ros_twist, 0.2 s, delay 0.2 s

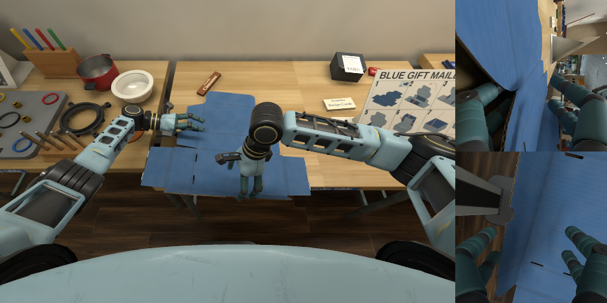R 321 -40 105, -17 18 -97, 96 24 -13, 86, tips 19 -51 131, 19 51 131, -19 51 131, -19 -51 131. L 539 102 55, 2 -94 -33, -10 -33 94, 47, tips 18 31 131, 19 -31 131, -19 -31 132, -19 31 131. Base. Head 0 60. Camera 120 0 632, 49 0 -87, -1 -100 0

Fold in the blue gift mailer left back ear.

right_twist: {linear: {x: 0.069, y: 0.018, z: -0.008}, angular: {x: -0.11, y: -0.30, z: 1.03}}
right_gripper: {position: 0.086}
right_thumb: {thumb_x: 0.000, thumb_y: 0.000, thumb_z: 0.000}
right_index: {index_x: 0.000, index_y: 0.000, index_z: 0.000}
right_middle: {middle_x: 0.000, middle_y: 0.000, middle_z: 0.000}
right_ring: {ring_x: 0.000, ring_y: 0.000, ring_z: 0.000}
left_twist: {linear: {x: 0.000, y: 0.000, z: 0.000}, angular: {x: 0.00, y: 0.00, z: 0.00}}
left_gripper: {position: 0.046}
left_thumb: {thumb_x: 0.000, thumb_y: 0.000, thumb_z: 0.000}
left_index: {index_x: 0.000, index_y: 0.000, index_z: 0.000}
left_middle: {middle_x: 0.000, middle_y: 0.000, middle_z: 0.000}
left_ring: {ring_x: 0.000, ring_y: 0.000, ring_z: 0.000}
cmd_vel: {linear: {x: 0.000, y: 0.000}, angular: {z: 0.00}}
head: {pan: 0.00, tilt: 0.00}
